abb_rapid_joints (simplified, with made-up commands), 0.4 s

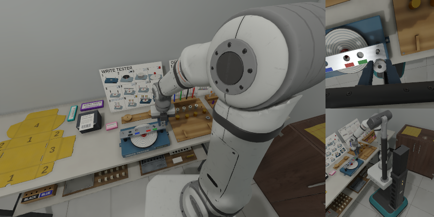R joints -24 7 131 0 42 -162, 395 147 1003, 1 0 -100, 11 -99 0, 25. Torso joints 514. Base. Camera 3 150 1544, 68 0 -74, 0 -100 0
MoveAbsJ [-23.9,7.4,130.5,-0.4,42.0,-162.2], v10, fine, tool0;
g_MoveTo 25.3;
Set_torso [513.7];
Set_base [0.0,0.0,0.0];

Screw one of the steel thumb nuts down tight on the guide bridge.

MoveAbsJ [-24.3,7.3,130.6,-0.2,41.8,-163.9], v10, fine, tool0;
g_MoveTo 19.3;
Set_base [-0.2,0.0,0.0];
